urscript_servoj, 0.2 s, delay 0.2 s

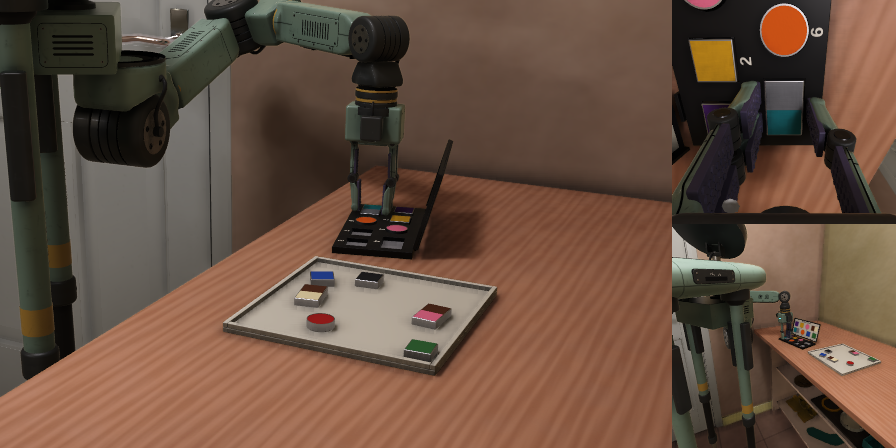R joints -62 109 77 123 65 88 -134, 601 -37 849, -1 -4 -100, -94 34 0, 35. Torso joints 540. Base. Camera 297 -1476 1276, 16 94 -30, 99 -16 2
servoj([-1.0797, 1.9005, 1.3477, 2.1539, 1.1428, 1.5357, -2.3366])
rq_move(180)
set_torso([0.540])
set_base([0.000, 0.000, 0.0000])

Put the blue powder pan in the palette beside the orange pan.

servoj([-1.0676, 1.9248, 1.3043, 2.1399, 1.1098, 1.5636, -2.3077])
rq_move(174)
set_base([0.000, 0.000, 0.0003])
